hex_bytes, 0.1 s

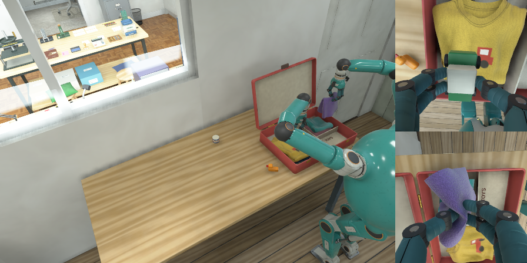R 767 1073 1419, -1 100 1, 48 1 -88, 3, tips 0 -10 145, 12 10 145, -12 10 145. L 489 1133 1194, 0 100 0, 88 0 48, 35, tips 0 26 145, 12 -25 146, -12 -25 146. Base. Camera 1334, -6 67 74, 100 9 0

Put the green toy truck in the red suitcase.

7AA7B98088337FE803FFE800800800800800800800800800800800800800800800D7B800800800800800800800800800800800800
